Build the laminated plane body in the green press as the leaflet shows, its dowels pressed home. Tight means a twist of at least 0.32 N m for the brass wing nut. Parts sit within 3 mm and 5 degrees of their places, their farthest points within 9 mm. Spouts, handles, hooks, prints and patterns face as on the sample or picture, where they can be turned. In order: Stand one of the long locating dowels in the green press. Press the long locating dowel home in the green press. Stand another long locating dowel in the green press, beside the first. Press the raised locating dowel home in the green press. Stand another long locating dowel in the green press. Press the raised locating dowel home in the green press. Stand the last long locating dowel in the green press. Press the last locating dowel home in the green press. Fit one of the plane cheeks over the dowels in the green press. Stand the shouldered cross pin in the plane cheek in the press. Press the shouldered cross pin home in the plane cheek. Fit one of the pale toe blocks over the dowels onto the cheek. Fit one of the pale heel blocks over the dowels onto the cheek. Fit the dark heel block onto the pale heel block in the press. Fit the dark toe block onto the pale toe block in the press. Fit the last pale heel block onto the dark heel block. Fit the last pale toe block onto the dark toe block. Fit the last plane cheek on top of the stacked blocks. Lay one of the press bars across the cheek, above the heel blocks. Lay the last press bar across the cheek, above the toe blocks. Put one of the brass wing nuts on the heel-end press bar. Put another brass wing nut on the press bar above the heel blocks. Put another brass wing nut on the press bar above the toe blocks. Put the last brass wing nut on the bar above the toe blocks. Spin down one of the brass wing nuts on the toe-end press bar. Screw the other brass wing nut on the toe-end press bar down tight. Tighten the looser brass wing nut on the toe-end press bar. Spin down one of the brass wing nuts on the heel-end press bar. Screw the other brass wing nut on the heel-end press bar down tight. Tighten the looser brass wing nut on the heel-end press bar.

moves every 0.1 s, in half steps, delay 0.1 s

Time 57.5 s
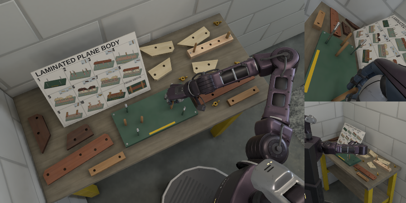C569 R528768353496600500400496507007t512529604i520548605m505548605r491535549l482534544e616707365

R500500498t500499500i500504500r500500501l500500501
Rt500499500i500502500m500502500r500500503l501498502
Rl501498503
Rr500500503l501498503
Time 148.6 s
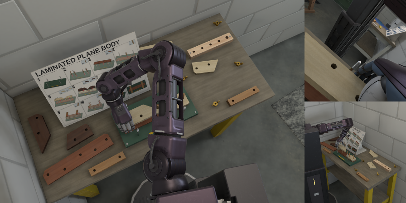C569 R482768334503600501546499411072t512497604i518582605m503582606r490581602l477578591e518682354

Rt500503500
hold
hold
Rl499503499
R500494498
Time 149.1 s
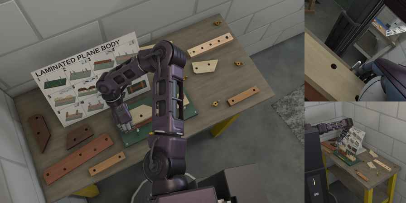C569 R482768334503600501546499411066t512500604i518578606m503578606r490579602l477576591e518682354

R500486498
R500480498
R500480498
R495484495500502502500t500512500i500489500m500489500r500488500l500489502
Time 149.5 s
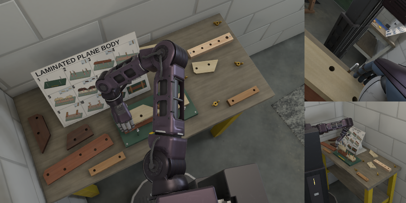C569 R482765334503600501546499411066t512500604i518578606m503578606r490579602l477579590e519681354

R488492493499504506500m500488500l500488502
R488496493497504507500t500512500i500490500m500489500r500489500
R492500494t500503500m500498500l500500499
Ri500499500l500500499
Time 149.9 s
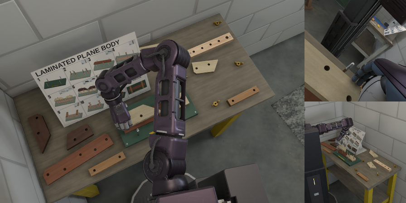C569 R481763333500600500544500410043t512512605i518567606m503567606r490567602l477567593e520680354

Rt501509499i500494499m500498499
Rt501519497i500490499m500495499r500498500l500497500
Rt503530492i500484497m500490498
Rt500496500i500501500m500498500
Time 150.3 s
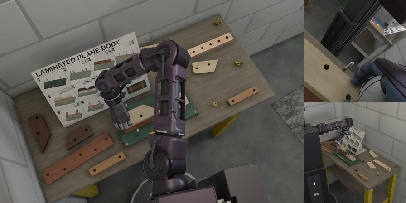C569 R480764333500600500544500410027t513523603i518560605m503564605r490565602l477567592e520681354

Ri500506501
R500498498t498482504
hold
R500508498
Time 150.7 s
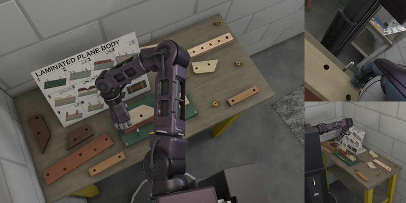C569 R480763333500600500544500410034t513516604i518563605m503563605r490564602l477566592e520681354

R500524498t500499500
R500538498
R500552500
R498558500
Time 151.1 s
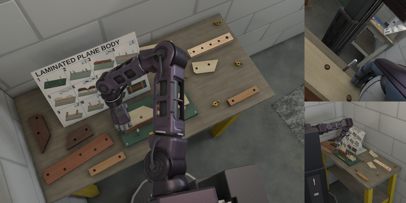C569 R480768332500600500544500410036t512515604i517563605m503563605r490564602l477566592e518682354

R499562502i500501500
R499562502
R499554502t501500501
R496540501m500500501
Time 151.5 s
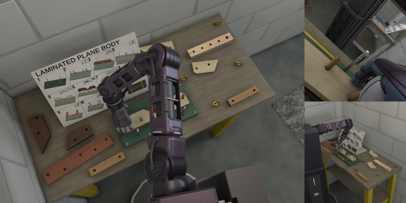C569 R481777333500600499544499410036t512516604i518564605m503564604r490564602l477566592e513686355

hold
hold
Rt502499501
Ri499500501m500500501
R496520501t502495501i499503501m500503501r500503500l500502500
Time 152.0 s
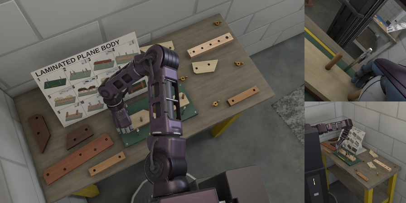C569 R481778332500600500544500410035t512516604i518564605m504564605r490564602l477566592e512687355

R496504501m500504501
R496480501t502493501i499504501m500505501l500502500
R496444499t501494500i499504501
R494416493500502500500t499497499i500503500m500503500r500503500l500503500
